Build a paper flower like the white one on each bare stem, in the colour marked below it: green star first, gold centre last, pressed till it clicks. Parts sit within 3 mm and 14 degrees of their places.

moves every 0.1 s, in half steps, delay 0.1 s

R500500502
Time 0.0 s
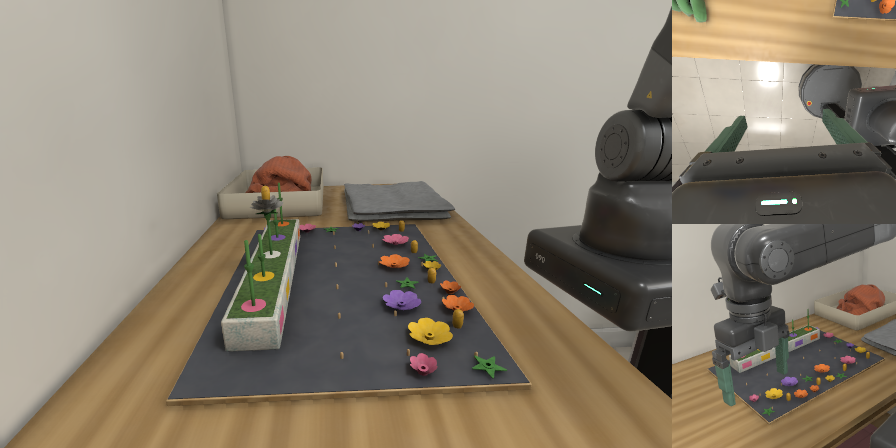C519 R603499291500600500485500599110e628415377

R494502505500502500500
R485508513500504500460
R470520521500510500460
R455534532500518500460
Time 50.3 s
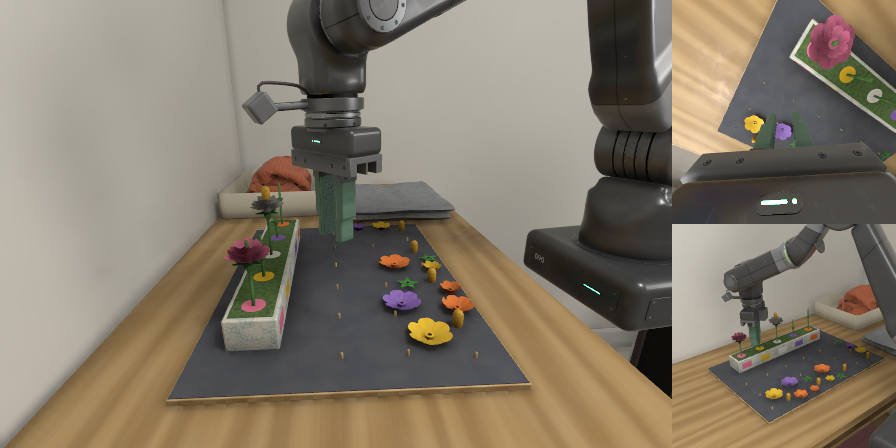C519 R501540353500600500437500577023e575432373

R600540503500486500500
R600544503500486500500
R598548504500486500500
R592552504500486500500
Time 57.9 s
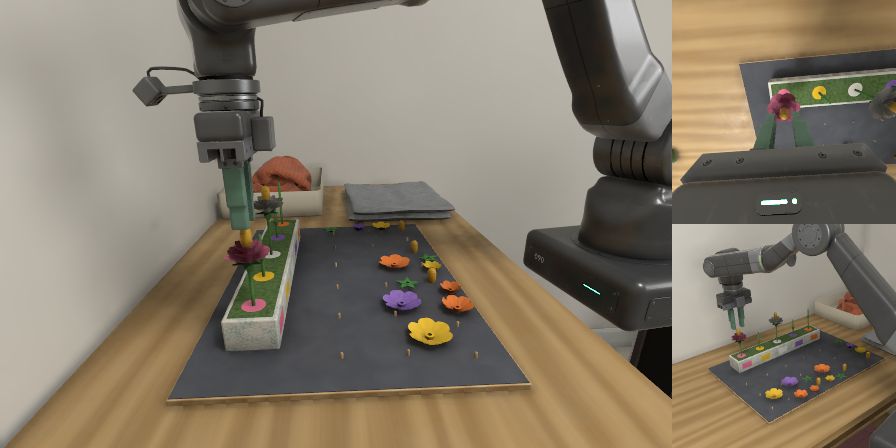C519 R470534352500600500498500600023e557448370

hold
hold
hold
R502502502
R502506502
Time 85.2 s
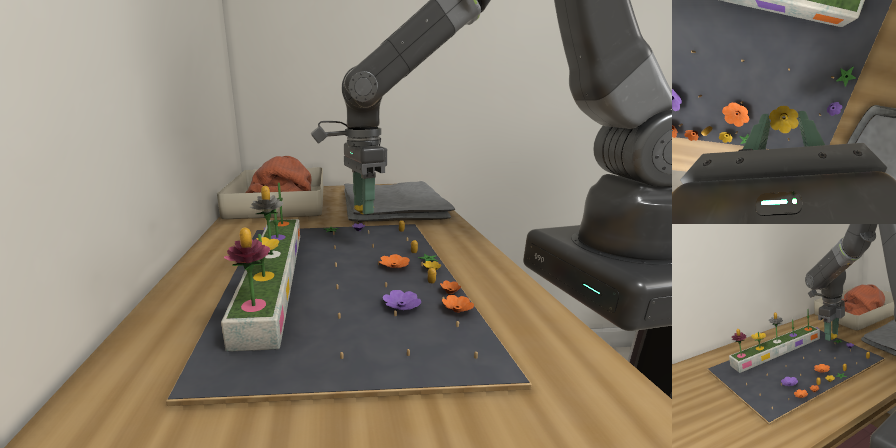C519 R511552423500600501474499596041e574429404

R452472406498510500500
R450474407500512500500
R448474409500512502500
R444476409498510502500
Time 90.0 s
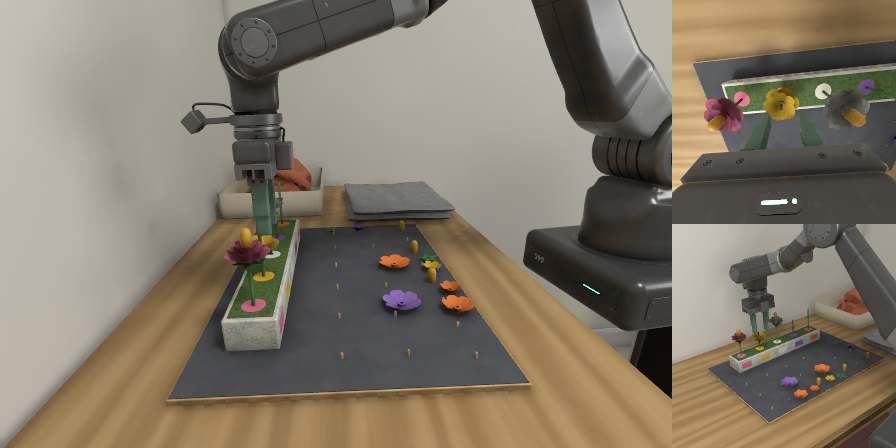C519 R474543374500600500500500600039e558444380

R596506532500510500500
R598512533500510500500
R596518530502510500500
R594522530502508500500
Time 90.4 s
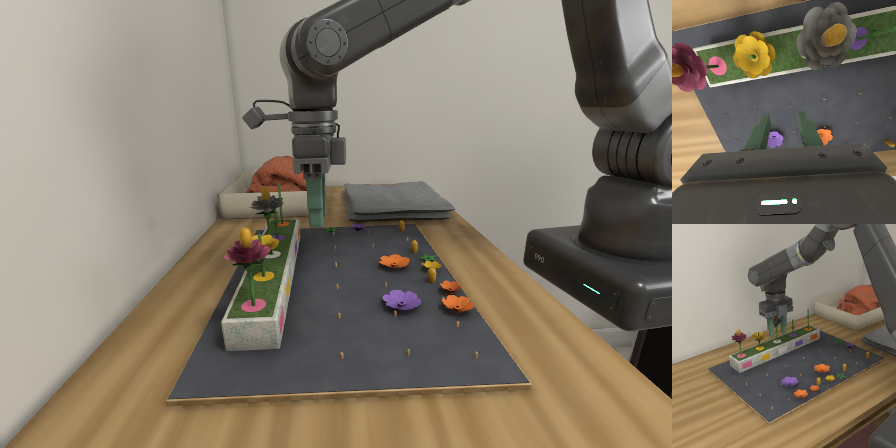C519 R494544381500600500507500600039e571433384

R594524530500508498500
R594526532500510498500
R592532532500510500500
R590536530500510500500
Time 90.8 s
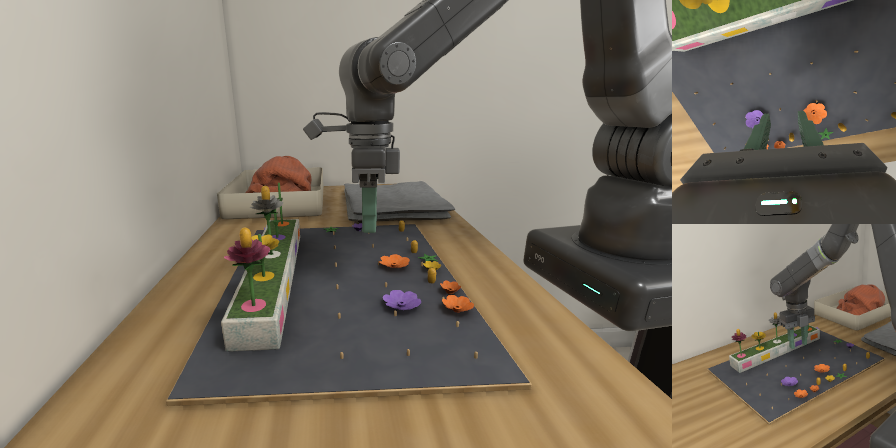C519 R514549387500600500514500599039e581426387

R588540530500510500500
R584544527500510500500
R572546524500508500500
R557546519500508498500
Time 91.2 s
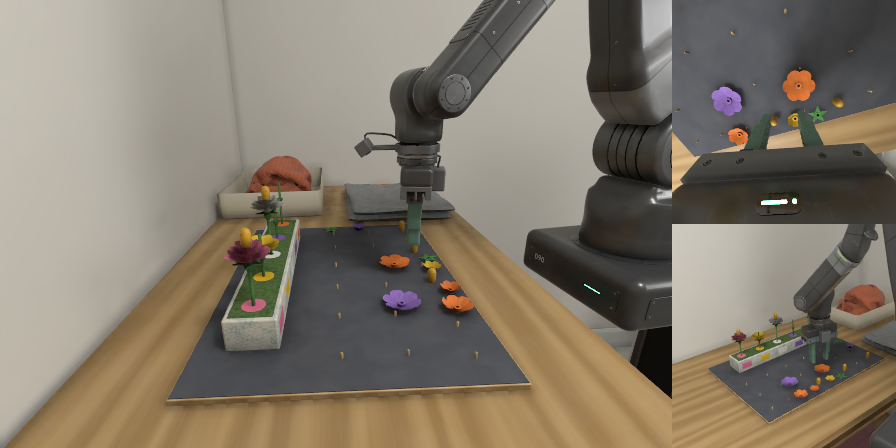C519 R533558394499600500522500598039e586423389

R533536511
R512522503
R502510500
hold
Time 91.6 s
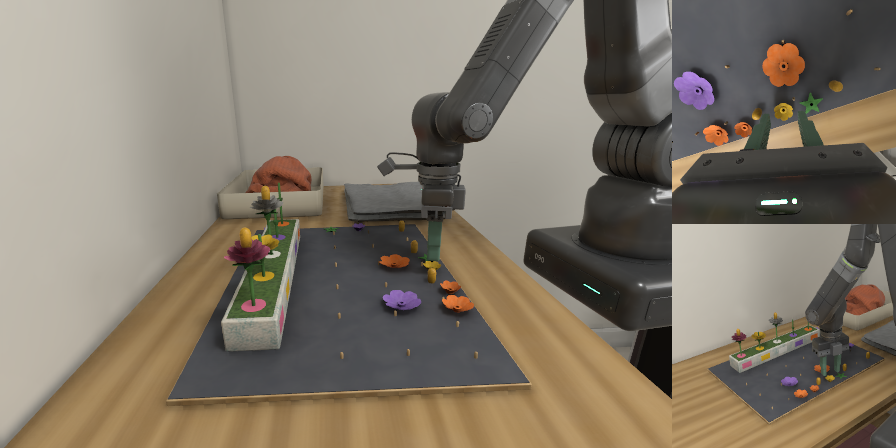C519 R541566396500600500525500597039e582425389

hold
hold
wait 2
R500512500
R500524500
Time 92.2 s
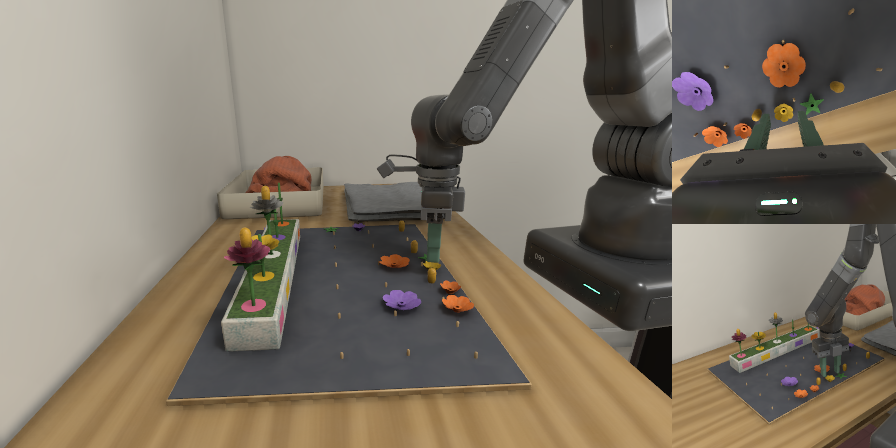C519 R541567396500600500525500597039e582425389

R502524500
R502518500
R502510500
R502504500
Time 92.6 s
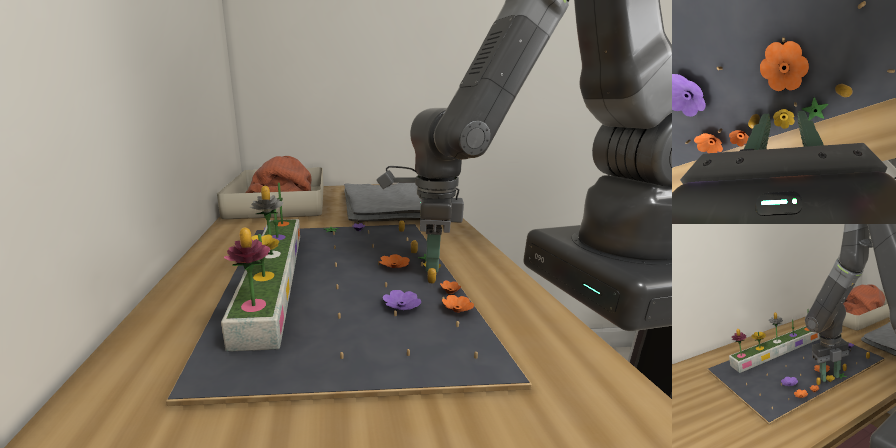C519 R541572396501600500525500597039e577428388

hold
R502498500500500502497
R502498500500500502496
hold
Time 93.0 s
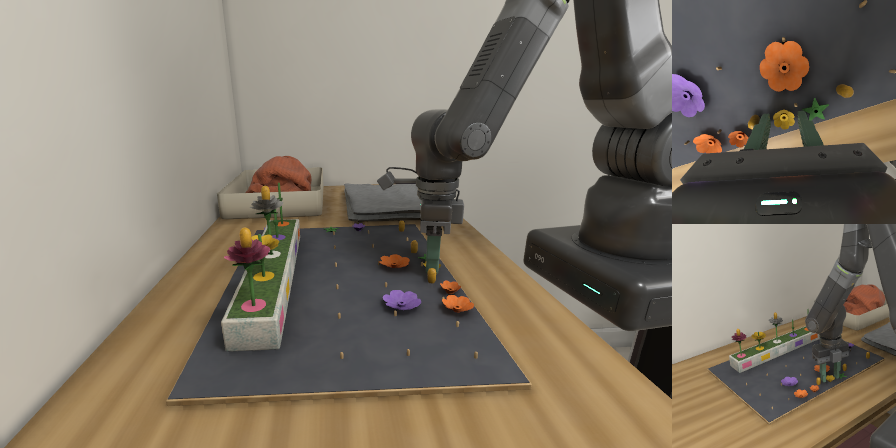C519 R541572396500600500525500597039e576428388

R502500500500500500497
hold
R502500500500500500497
hold
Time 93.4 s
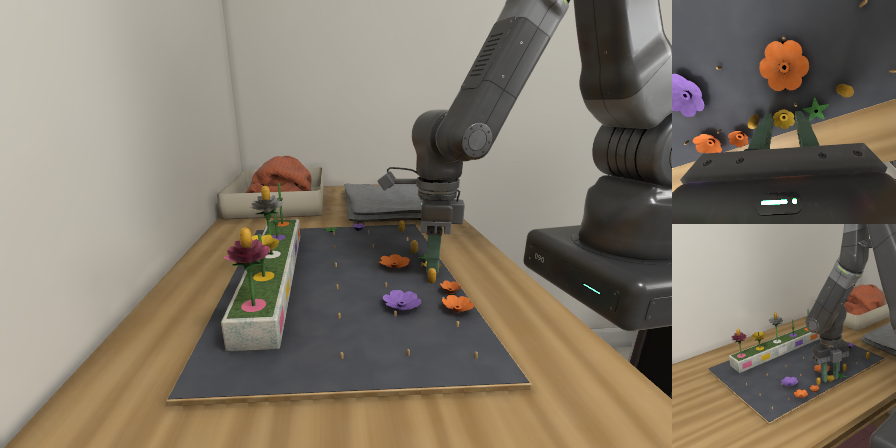C519 R541572396500600500525500597031e577428388

hold
R500496500
R500484500
R498468500
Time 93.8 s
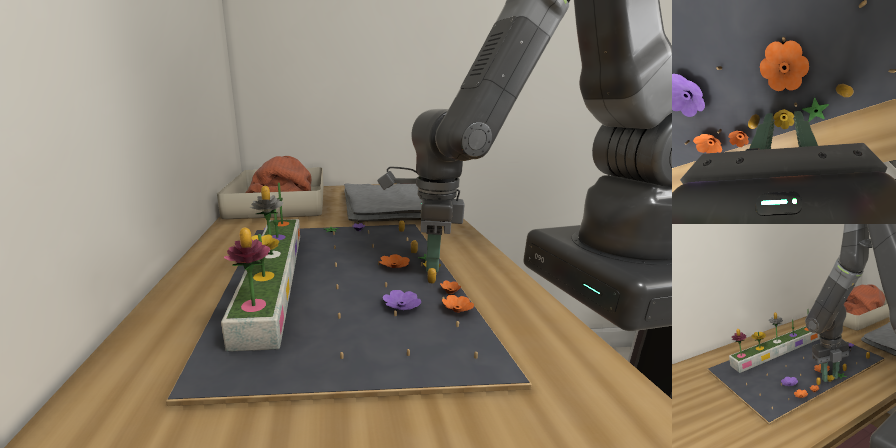C519 R541572396500600500525500597030e577428388

R484446495500502500500
R465430487500506500500
R440428479500508500500
R420438473500508500500
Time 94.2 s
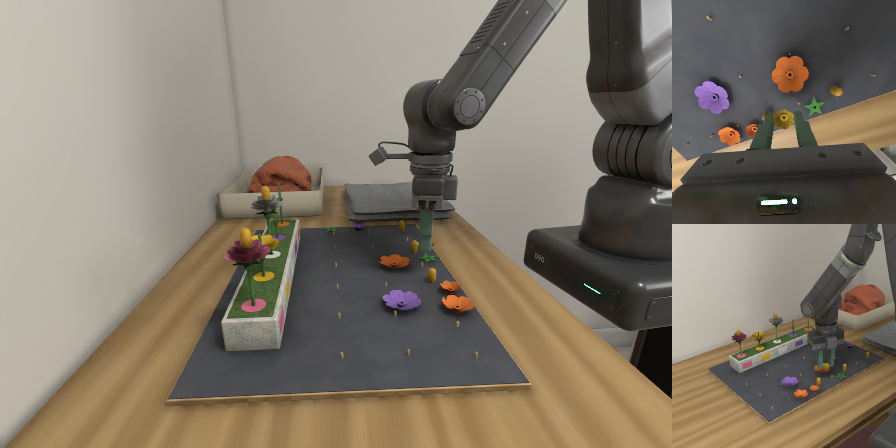C519 R535559394500600500528500596030e585424389

R408450470500510500500
R402458467500510500500
R400462467500510500500
R400468467500510500500
